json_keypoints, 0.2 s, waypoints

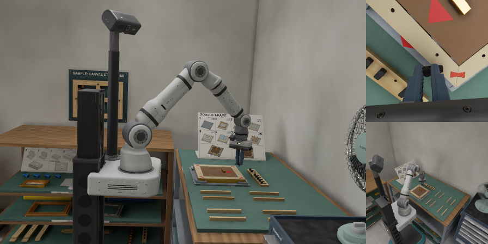R 578 219 84, 1 0 -100, -81 59 -1, 10. Base. Camera 217 -1526 567, 3 99 -16, 100 -2 5
{"arm": {"points": [577.2, 218.7, 204.2, 590.2, 209.6, 84.3, 565.9, 227.5, 84.1]}, "base": [0.0, 0.0, 0.000]}

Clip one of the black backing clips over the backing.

{"arm": {"points": [565.2, 219.9, 204.0, 575.9, 217.5, 84.1, 556.3, 222.5, 83.9]}, "base": [0.1, 0.0, 0.000]}
